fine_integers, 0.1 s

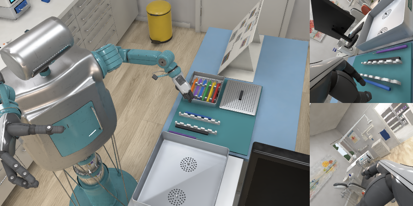R 509 -152 706, 83 55 -10, 54 -84 -11, 96, tips 15 -12 123, 21 106 124, 4 106 125. L 195 523 101, 11 22 -97, -99 11 -9, 8, tips 15 -30 124, 16 -63 125, 7 -44 75. Base. Camera 947 -158 1233, -55 36 -75, 63 77 -9
50903,-15185,70605,-19902,-4827,-17364,9600,1501,-1201,12308,2122,10563,12425,404,10632,12533,19493,52277,10051,-19506,21498,1287,798,1531,-3011,12426,1568,-6263,12530,665,-4354,7465,0,0,0

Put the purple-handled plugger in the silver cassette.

50949,-15179,70559,-19907,-4827,-17358,9600,1500,-1198,12308,2123,10560,12426,403,10630,12534,22652,48154,9809,-15834,24466,1201,783,1559,-2992,12425,1562,-6287,12532,663,-4348,7469,-16,12,2
